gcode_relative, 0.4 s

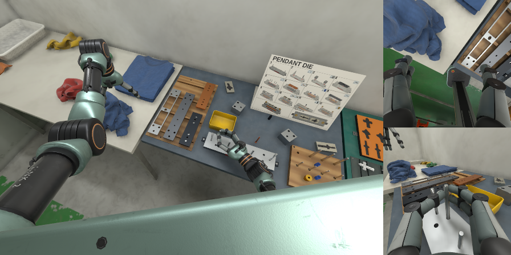R 474 -200 96, 89 46 -6, 46 -89 0, 5, tips 0 -12 145, 12 10 146, -12 10 146. L 657 238 218, 0 0 -100, 0 -100 0, 126, tips 0 75 145, 12 -74 147, -12 -74 147. Base. Camera 120 -10 807, 50 -7 -87, -14 -99 0

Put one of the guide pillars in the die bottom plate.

T1 G91 G1 X0.1 Y-0.1 Z-5.0 A0.0 B0.0 C0.0 S0.0
